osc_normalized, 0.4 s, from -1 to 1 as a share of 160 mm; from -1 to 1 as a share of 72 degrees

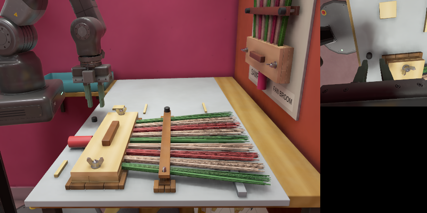R 317 -145 78, 0 -1 -100, 98 -20 0, 27. Base. Camera 406 -969 349, 13 93 -34, 99 -15 -4

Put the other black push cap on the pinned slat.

[-0.055, 0.017, -0.117, 0.000, 0.000, 0.000, 0.51, 0.000, 0.000, 0.000]
